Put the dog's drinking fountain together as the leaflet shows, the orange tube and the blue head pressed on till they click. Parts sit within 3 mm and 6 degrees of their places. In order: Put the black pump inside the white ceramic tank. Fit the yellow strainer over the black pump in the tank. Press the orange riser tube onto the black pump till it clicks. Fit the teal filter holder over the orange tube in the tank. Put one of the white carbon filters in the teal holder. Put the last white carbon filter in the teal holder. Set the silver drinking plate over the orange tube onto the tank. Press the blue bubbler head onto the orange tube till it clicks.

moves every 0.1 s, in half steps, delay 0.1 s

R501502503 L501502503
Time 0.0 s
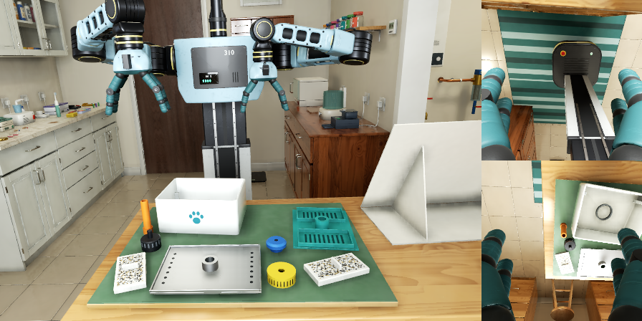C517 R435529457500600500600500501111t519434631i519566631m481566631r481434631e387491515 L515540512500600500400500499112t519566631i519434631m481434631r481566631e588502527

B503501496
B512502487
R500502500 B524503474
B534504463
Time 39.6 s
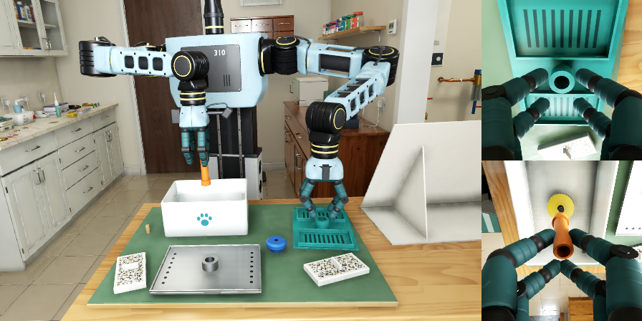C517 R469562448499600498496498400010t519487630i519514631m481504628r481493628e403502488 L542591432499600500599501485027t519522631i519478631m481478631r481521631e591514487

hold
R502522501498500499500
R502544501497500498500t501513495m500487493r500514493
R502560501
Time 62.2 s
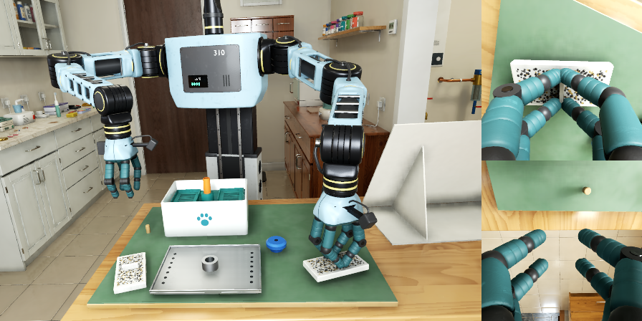C517 R423578447499600500496500400032t518476631i519525631m481523631r481476631e374508504 L538595391500600500405500469000t519504630i519494630m481492631r481507631e559522463

L440424570502458497500t499492496
L431432579502452497500
L426442583502450497500
L426448583502450497500
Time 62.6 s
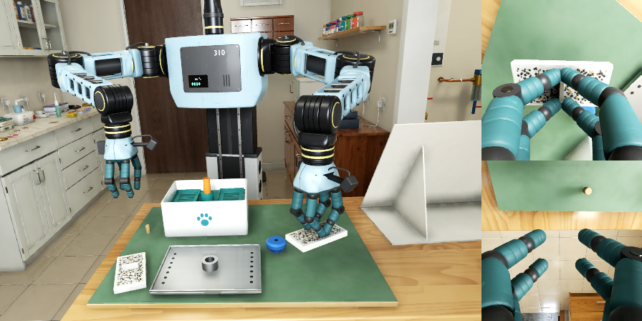C517 R423578448499600500496500400032t518476631i519525631m481523631r481476631e374508504 L530582400502600500414501450000t520504630i519493630m481493631r481507631e568517466

L425454584502450497500
L427456586502450497500
L427460586502450497500e491482492
L428462584502450494500
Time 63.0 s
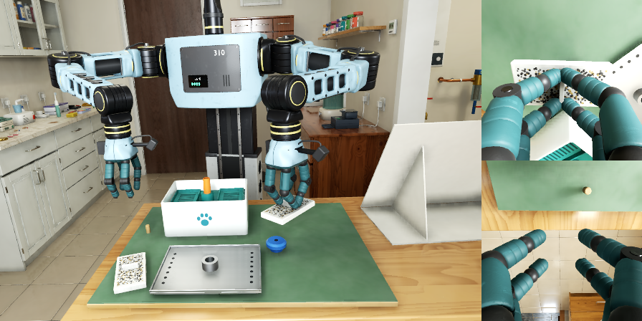C517 R423578448499600500496500400032t518476631i519525631m481523631r481476631e374508504 L518574414504600500431503427000t520504630i519493630m481493631r481507631e571515467

L426464583502450494500
L426466583501450496500
L425470584501448496500
L425476584501448496500
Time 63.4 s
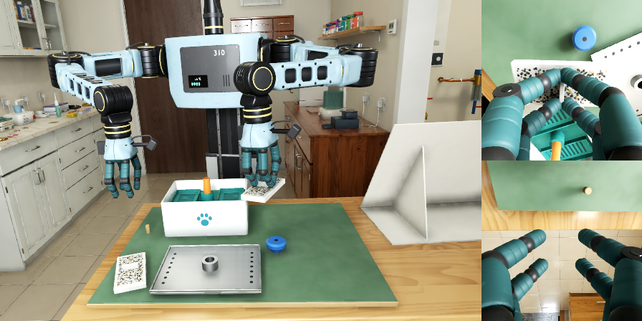C517 R423578448499600500496500400032t518476631i519525631m481523631r481476631e374508504 L506568427506600501454504411000t520504630i519493630m481493631r481507631e568513465

L425482584499450494500
L431496579499454494500
L441512569498460496500
L455526552499468497500
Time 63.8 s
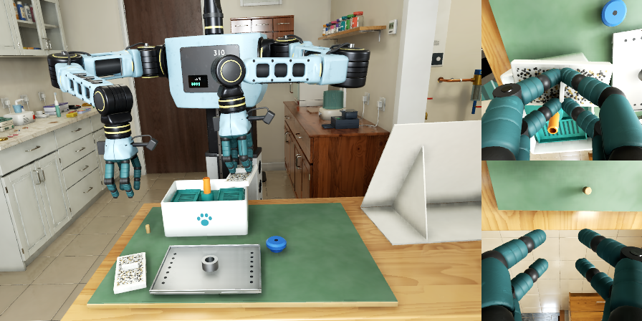C517 R423578448499600500496500400032t518476631i519525631m481523631r481476631e374508504 L494565440509600502482504402000t520504630i519493630m481493631r481507631e562513462

L472536534501480498500
L485534519
L493522510500496500500
hold
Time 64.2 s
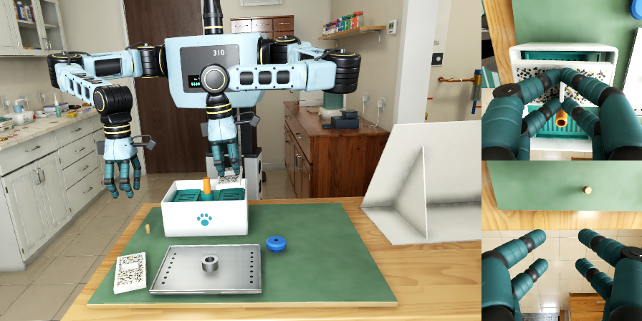C517 R423578448499600500496500400032t518476631i519525631m481523631r481476631e374508504 L487570447510599504496504400000t520504630i519493630m481493631r481507631e557516461

L501504503
hold
hold
hold
hold
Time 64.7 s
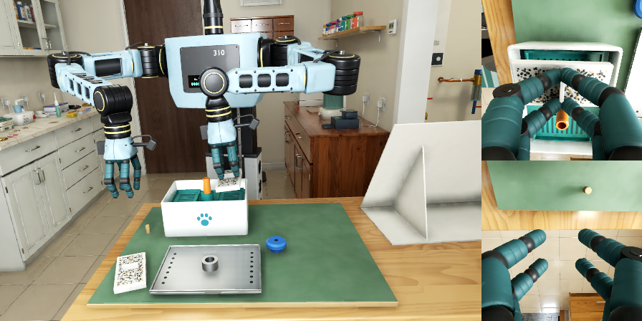C517 R423578448499600500496500400032t518476631i519525631m481523631r481476631e374508504 L487570447510599503496504400000t520505630i519493630m481493631r481507631e557516461

L502502501
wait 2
L503520502502498501500
L503538502502496501500
L503546502
L503540502
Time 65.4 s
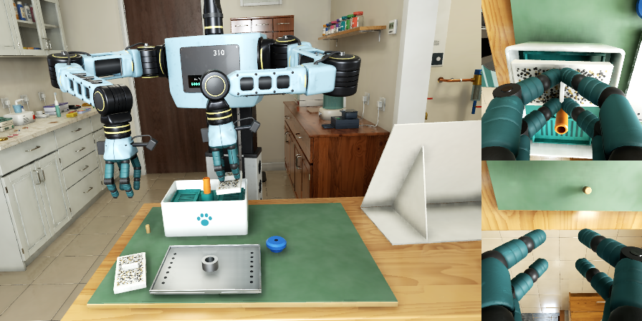C517 R423578448499600500496500400032t518476631i519525631m481523631r481476631e374508504 L488574447509599504498505400000t520505630i519493630m481493631r481507631e557518461

L501532503
L501524503
L497514501
L494508498
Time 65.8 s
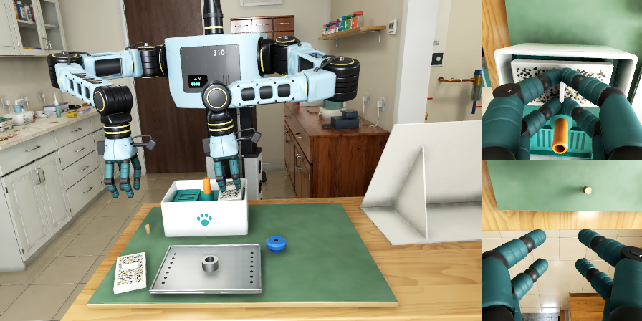C517 R423578448499600500496500400032t518476631i519525631m481523631r481476631e374508504 L488579447509599504498505400000t520505630i519493630m481493631r481507631e557520462

L497506498498498503500
L500508500495498507500
L505512503494500513500
L505514506493500514500
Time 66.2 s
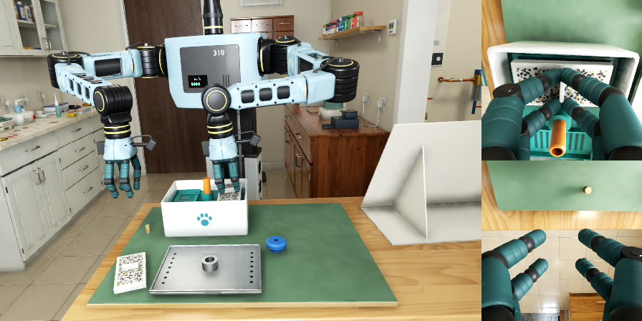C517 R423578448499600500496500400032t518476631i519525631m481523631r481476631e374508504 L487580446508600503499504400000t520505630i519493630m481493631r481507631e557520462

L507514505493500514500t499494497i500509496m500512495r500488495
L505510506495500511500
L505508503
hold
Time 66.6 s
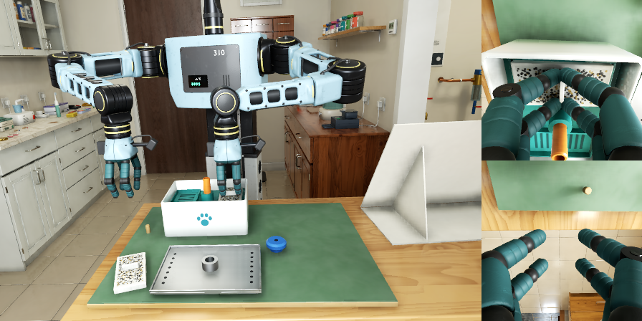C517 R423578448499600500496500400032t518476631i519525631m481523631r481476631e374508504 L488582447500600499498499400000t520505630i519493630m481492631r481507631e563521464

Lr500488494
Li500510495m500513494r500487494
Lt499493497i500511495
Li500512494m500514493r500486493
R501494503 Lt499495497i500510495m500512494r500488494
R501482503 Lt499504499i500500498m500502497r500499497
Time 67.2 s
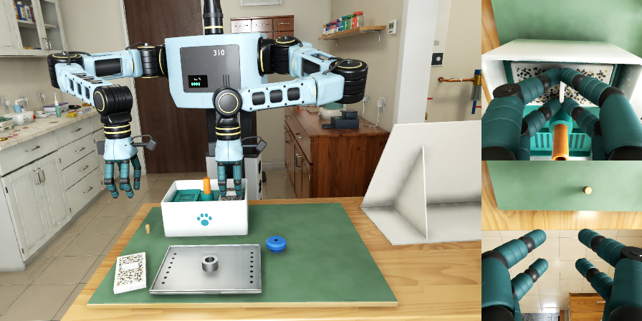C517 R423578448499600500496500400032t518476631i519525631m481523631r481476631e374508504 L488582447499600499498499400000t520505630i519493630m481492631r481507631e563521464

R501460503 L501502503t499514501i500489501m500490500r500511500
R499436502 L501500503t499516501i500485501m500486500r500515500
R500426500 L501490503t499515501i500485501m500485501r500515500
R501434503 L501480503i500489500m500491500r500509500
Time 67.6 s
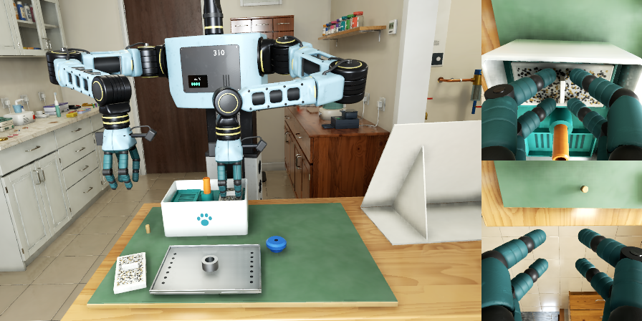C517 R423571448499600500496499400032t518476631i519525631m481523631r481476631e373506504 L488582447499600499498499400018t519518631i519484631m481483631r481517631e563521464

R501456503 L501460503t500503500i500496500m500497500r500503500
R501476503 L500436500t500499500
L500426500
L500434500
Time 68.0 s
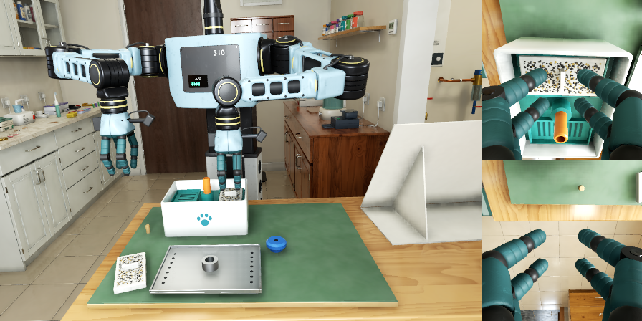C517 R423563448499600500496500400032t518476631i519525631m481523631r481476631e372502505 L488573447499600499498499400029t518522631i519477631m481478631r481522631e564518464

L501456503
L501478503
L501490503500500500500
hold
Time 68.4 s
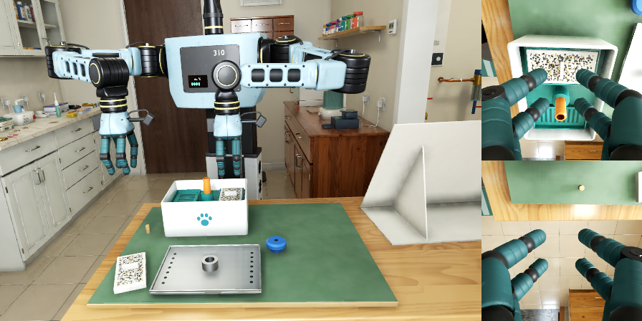C517 R423563448499600500496500400032t518476631i519525631m481523631r481476631e373502505 L488567447499600499499499400028t518522631i519477631m481478631r481522631e564516464

hold
hold
B500501501
B500505509
B500512523
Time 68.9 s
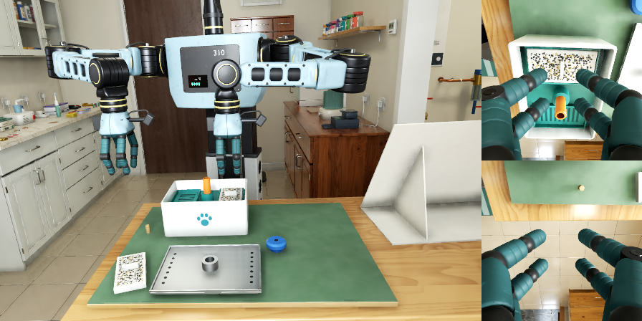C517 R423563448499600500496500400032t518476631i519525631m481523631r481476631e373502505 L488567447499600499499499400028t518522631i519477631m481478631r481522631e564516464

B499521539
L510504500 B498528553
B498533562
B498536567
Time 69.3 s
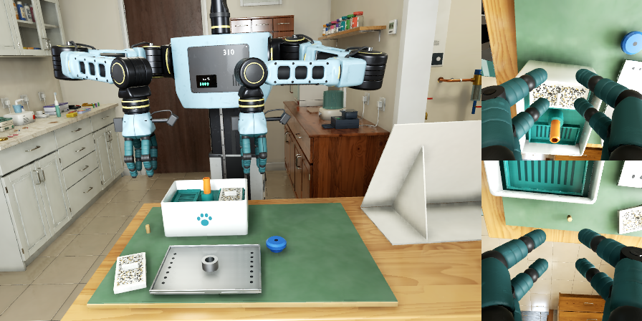C517 R442563440500600500507500400032t518476631i519525631m481523631r481476631e387502492 L507567447500600499509499400028t518522631i519477631m481478631r481522631e582516472

B498537568
B498534564
B498529556
B499523544
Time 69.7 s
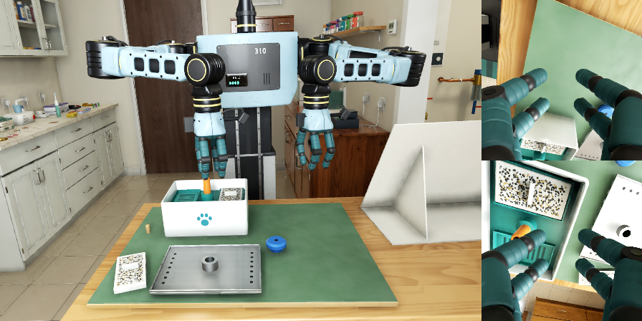C517 R483563432499600500527500404032t518476631i519525631m481523631r481476631e417502472 L545567452499600499529499404028t518522631i519477631m481478631r481522631e612516490

B499515528
B500507512
hold
hold
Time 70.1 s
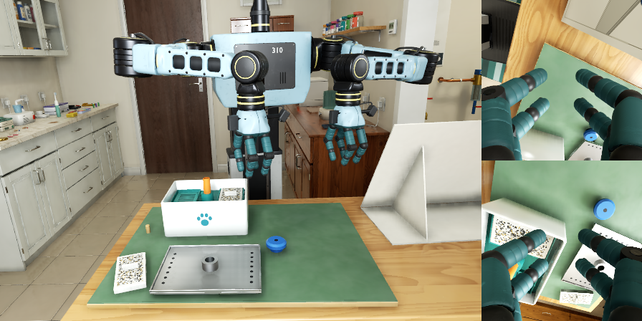C517 R502563432499600500536500407032t518476631i519525631m481523631r481476631e432502465 L562567457499600499538499407028t518522631i519477631m481478631r481522631e624516501

hold
hold
hold
hold
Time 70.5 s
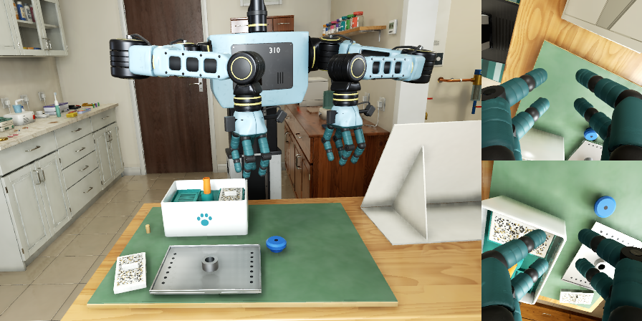C517 R501563432500600500536500407032t518476631i519525631m481523631r481476631e432502465 L561567457499600499538499407028t518522631i519477631m481478631r481522631e624516501

hold
hold
R496502499500506500500t500505500i500496500m500496500r500504500
R492502497500512500500
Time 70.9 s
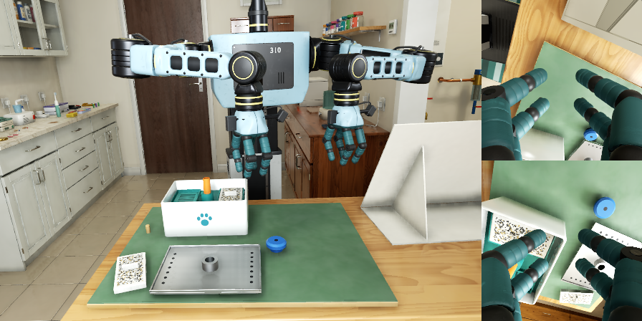C517 R501563432499600500536500407032t518476631i519525631m481523631r481476631e432502465 L561567457499600499538499407028t518522631i519477631m481478631r481522631e624516501

R485504494500522500500t500505500r500504500
R478506490500532500500t500503500i500496500m500496500r500504500
R470508487500542500500i500496500
R467508485498546499500t500502500i500498500
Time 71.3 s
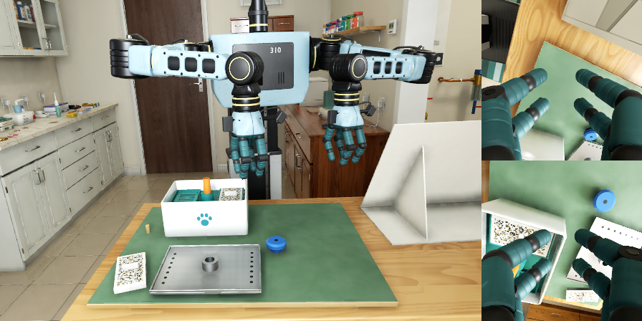C517 R498564430499600500523500403021t518482631i519520631m481519631r481481631e430503465 L561567457499600499538499407028t518522631i519477631m481478631r481522631e624516501

R466508482498548499500t500507498i500491497m500491497r500510497
R466508482500548500500t500502499i500497499m500497499r500503499
R466508482500550500500t500498501i500500501m500501501r500499501
R465508483500550500500t500496501
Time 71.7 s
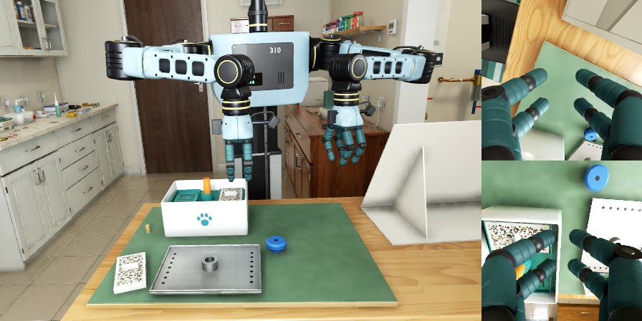C517 R493565427500600500495500400012t518486630i519514629m481513629r481487629e427504467 L561567457499600499538499407028t518522631i519477631m481478631r481522631e624516501

R467508485499548502500
R467508485499548502500
R466508482499548502500
R466510482498550499500
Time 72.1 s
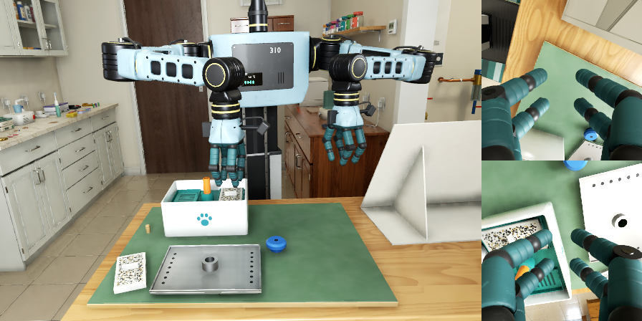C517 R488566424500600500471500404018t518483631i519517631m481517631r481483631e425504468 L561567457499600499538499407028t518522631i519477631m481478631r481522631e624516501

R466510482498550499500
R466508482498550499500
R468508483500548500500
R468508483500548500500
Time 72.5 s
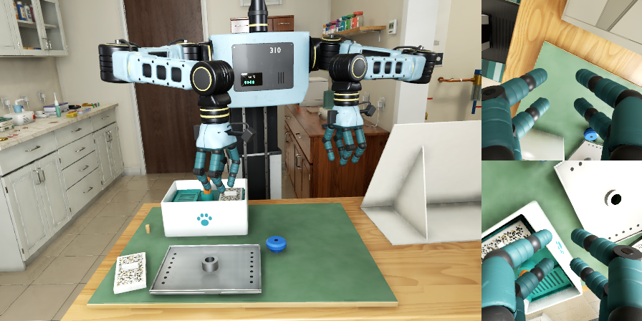C517 R482567421500600500445500417018t518483631i519517631m481517631r481483631e423505469 L561567457499600499538499407028t518522631i519477631m481478631r481522631e624516501

R467508485500548500500
R465508483500548500500e492492504 Le499494497
R467508485500548500500
R466506482499550502500
